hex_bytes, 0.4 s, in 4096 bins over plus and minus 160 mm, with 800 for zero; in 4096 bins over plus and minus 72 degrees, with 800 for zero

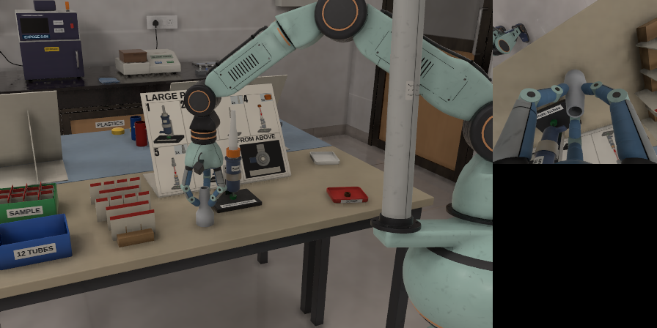R -95 489 1075, 0 100 0, -84 0 54, 23, tips 0 -19 146, 17 10 146, -17 10 146. Base. Camera 555, 0 35 94, 100 -1 0

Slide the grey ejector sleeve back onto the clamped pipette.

80080175B800800800F04800800800800800800800800800800800800
